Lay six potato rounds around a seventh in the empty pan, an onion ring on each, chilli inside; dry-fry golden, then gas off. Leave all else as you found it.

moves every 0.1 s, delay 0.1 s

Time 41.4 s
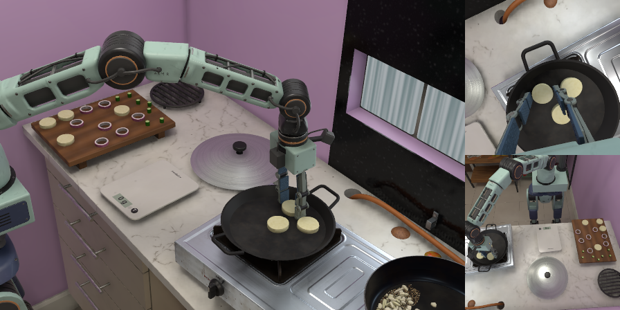C534 R538739547506600503552500414054e449645541

R491472507
R483470514500499500506
R472472522500498500500
R463479528500496501500
R459486533500494501500
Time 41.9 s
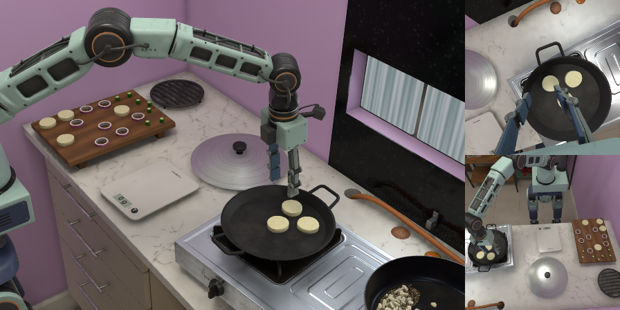C534 R531725553507600504553500415060e442632543

R458492534500494500500
R458497533500494501500e474473507
R457498533500493501500
R458499533500493501500
R458500534500492501500
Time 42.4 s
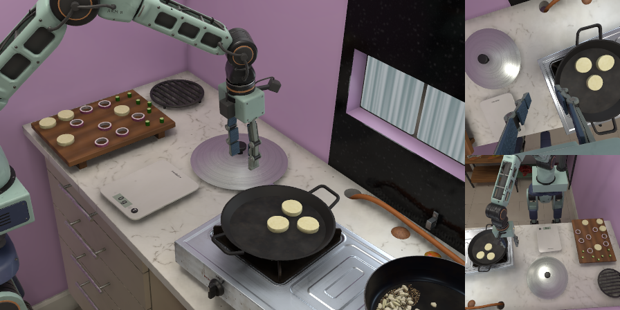C534 R508721571506600504562500422060e426614549

R458500534500492501500
R459500533500493501500
R459500533500492501500
R459500533500492500500
R458500533500492500500
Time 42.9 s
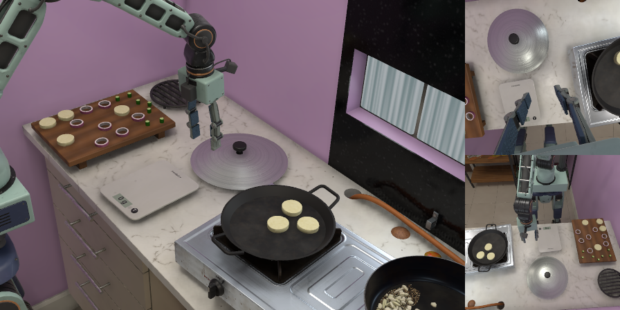C534 R485721590505600505573500432060e413606554

R458500533500492501500
R458500533500491501500
R458500534500491501500
R457500534500491501500
R459500532500492500500
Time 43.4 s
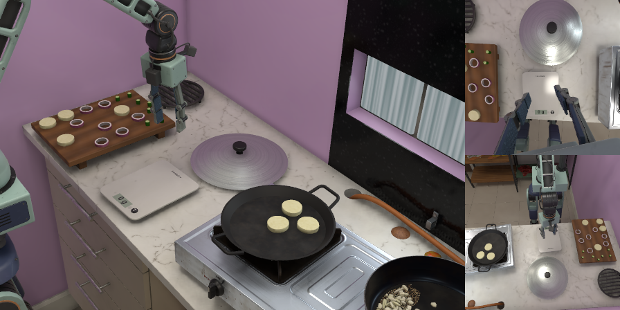C534 R461721609504600505583499445060e403601558

R458500533501492500500
R458499534501491501500
R458500533500491501500
R458501534500491501500
R458500533500492500500
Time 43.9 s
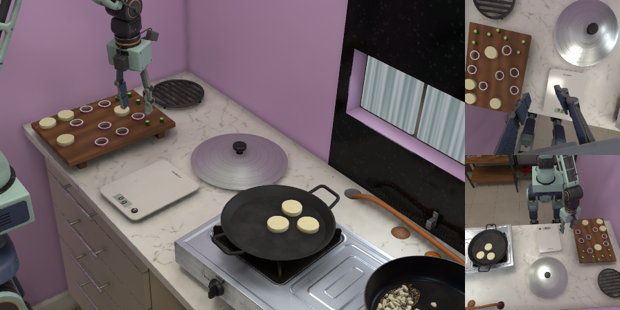C534 R438720628503600506591500459060e396600564

R458500533500492500500
R458500533501492501500
R458500534501492501500
R458502533500493500500
R458503534500493500500
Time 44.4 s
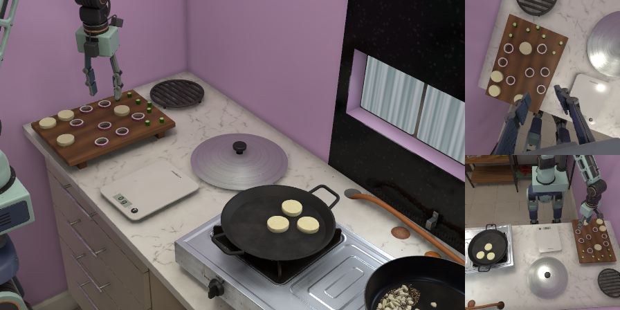C534 R415721646502600507597500474060e392602572

R458507534500493500500
R459510533501493501500
R461516531501493501500
R462522530501494500500
R468530526500495500500
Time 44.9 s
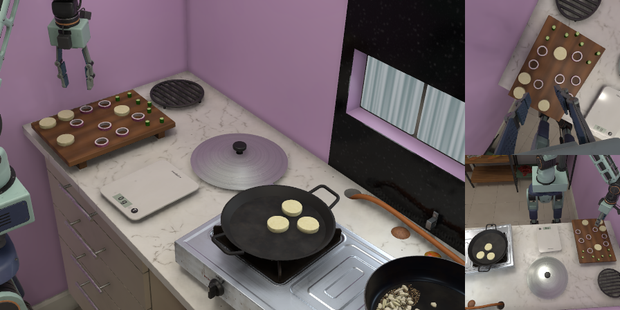C534 R392725665501600507599500487060e388609586

R473536521501495500500
R484536513501497500500
R492531506
R497522502
R499512501
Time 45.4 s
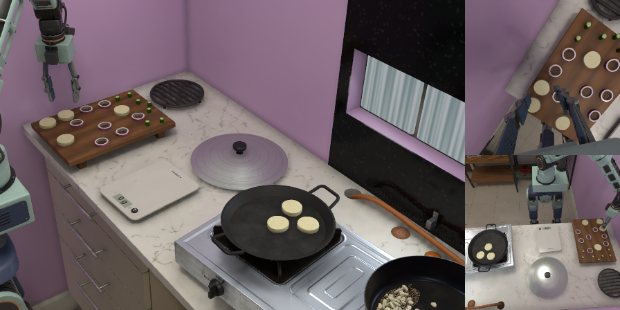C534 R380744675501600506600499494060e385620601

R500505500
hold
hold
hold
hold
R500508500500501500500
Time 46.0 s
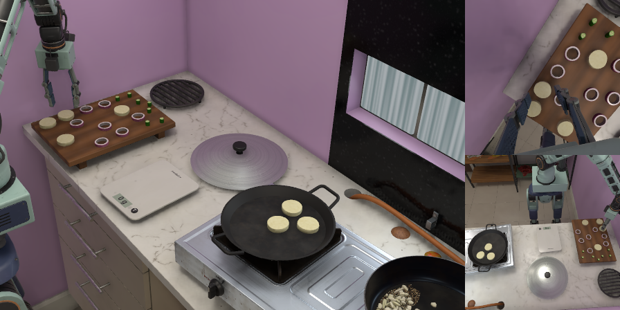C534 R380747675501600507600500494060e385621602

R500516500500503501500
R500519500
R501516500500502500500
R500511500
R499507500
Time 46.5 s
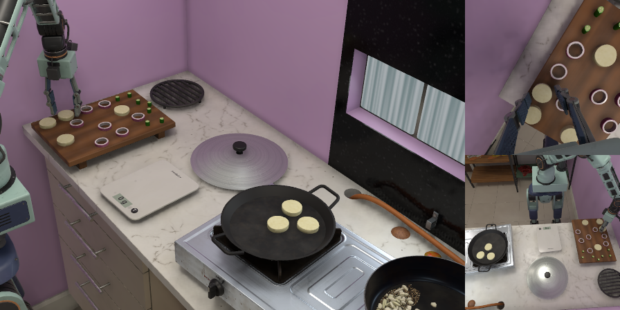C534 R380755675500600507600500490060e385625605

hold
hold
R500500500500500500487
hold
hold
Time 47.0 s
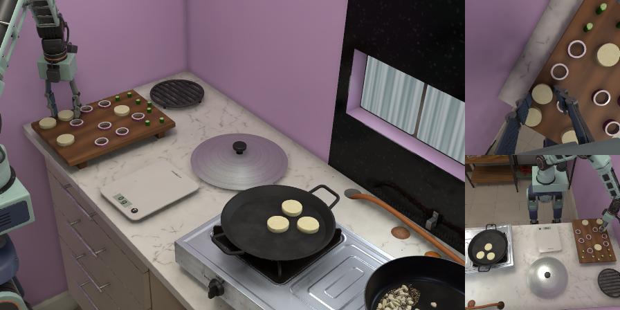C534 R380756675501600507600500490053e385626606

hold
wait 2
R500491500
R500482500
R500479500
R500483500
